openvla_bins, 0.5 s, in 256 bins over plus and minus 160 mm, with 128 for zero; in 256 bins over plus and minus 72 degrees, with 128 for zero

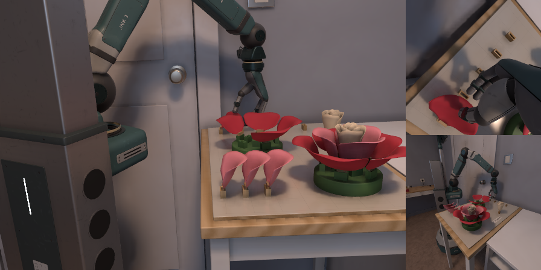R 122 -68 1164, -57 79 22, 82 55 15, 26, tips 15 26 125, 21 67 125, 4 67 125. Base. Camera 329, -5 -96 -27

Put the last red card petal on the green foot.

109 139 131 128 129 128 19 128 136 128 128 119 129 128 121 129 128 128 128
